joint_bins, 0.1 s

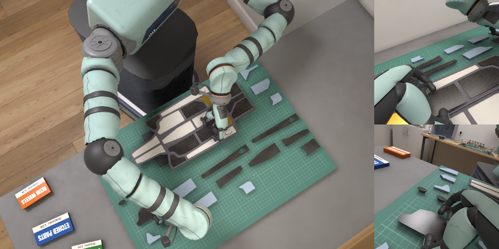R joints 115 73 -122 70 -118 140 -16, 489 -485 19, -16 -47 -87, -95 31 0, 24, tips 14 14 90, 14 65 91, 5 37 62. L joints 98 24 -67 104 69 -77 116, 480 -184 44, -17 -47 -87, -94 34 0, 21, tips 13 -15 91, 14 -62 92, 5 -36 58. Torso joints 105. Base. Camera 584 -419 1016, -17 21 -96, 78 62 0

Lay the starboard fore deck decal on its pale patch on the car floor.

128 128 128 128 128 128 128 62 128 128 128 128 128 128 128 128 128 128 128 128 128 128 128 128 80 129 129 128 128 127 127 128 128 128 128 128 128 128
